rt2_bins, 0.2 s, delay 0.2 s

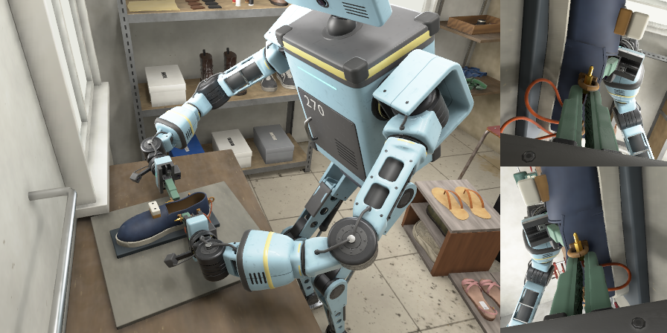R 529 -104 76, -1 98 -22, 0 -22 -98, 5. L 530 -2 77, -2 -98 -20, 1 -20 98, 5. Base. Camera 748 771 784, -39 -73 -56, -89 45 2

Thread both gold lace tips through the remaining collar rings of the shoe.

0 128 128 128 128 128 128 193 128 128 128 128 128 128 196 128 128 128
